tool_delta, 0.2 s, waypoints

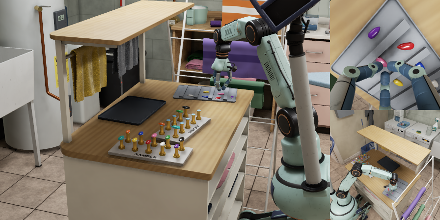R 272 709 2152, 0 100 0, -100 0 -9, 11, tips 0 -13 146, 12 6 147, -11 7 146. Base. Camera 1600, 0 36 93, 100 0 0

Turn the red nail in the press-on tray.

R507502498500500535501t500500500i500500500m500500500
